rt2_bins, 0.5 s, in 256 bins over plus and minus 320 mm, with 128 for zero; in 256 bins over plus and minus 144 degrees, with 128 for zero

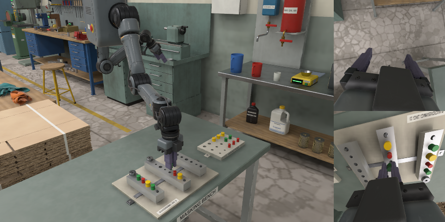R 4 -785 904, 0 0 -100, -95 -33 0, 14. L 429 201 1084, 56 0 -83, 0 -100 0, 94. Base. Camera -405 -1616 1526, 40 83 -39, 90 -44 -2

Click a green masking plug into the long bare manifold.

0 126 127 126 128 128 128 255 128 128 128 128 128 128 0 128 128 128
